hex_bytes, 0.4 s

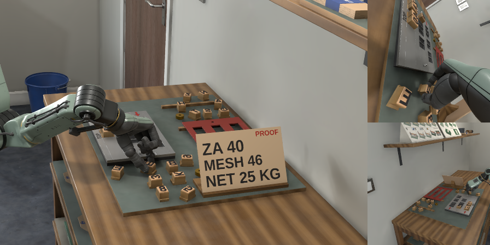R -57 777 1454, 47 87 -16, 40 -4 92, 7, tips 20 37 148, 21 74 149, 8 52 85, -14 49 75. Base. Camera 819, 2 41 91, 100 -5 0

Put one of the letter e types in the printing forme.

7CB9547088D77ED979FFF7FD7F080D7FF81180F8038027C180080D7DD800800800
